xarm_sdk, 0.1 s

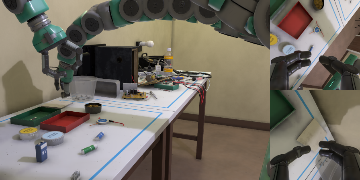R 945 -119 64, 50 -22 -84, 75 -39 54, 18, tips 0 -19 130, 12 17 130, -12 17 131. L 686 80 193, -30 -36 -88, -57 -68 47, 17, tips 0 18 130, 12 -16 130, -12 -17 131. Camera 129 633 312, 50 -84 -22, -86 -52 1
right.set_servo_cartesian([944.9, -119.3, 63.9, 147.2, -1.7, 63.6])
right.set_gripper_position(123)
right.move_thumb(0.0, -18.7, 130.0)
right.move_index(11.5, 16.8, 130.5)
right.move_middle(-11.5, 16.5, 130.7)
left.set_servo_cartesian([686.0, 80.1, 192.6, 151.8, 0.0, -40.0])
left.set_gripper_position(117)
left.move_thumb(0.0, 17.9, 129.6)
left.move_index(11.5, -16.5, 130.3)
left.move_middle(-11.5, -16.6, 130.9)

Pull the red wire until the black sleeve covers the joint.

right.set_servo_cartesian([906.5, -114.4, 69.8, 152.0, -3.3, 54.8])
right.set_gripper_position(134)
right.move_thumb(0.0, -19.7, 129.9)
right.move_index(11.5, 18.1, 130.5)
right.move_middle(-11.5, 18.1, 130.6)
left.set_servo_cartesian([686.0, 80.2, 192.6, 151.9, -0.1, -39.9])
left.move_thumb(0.0, 18.5, 129.6)
left.move_index(11.5, -16.6, 130.3)
left.move_middle(-11.5, -16.8, 130.9)
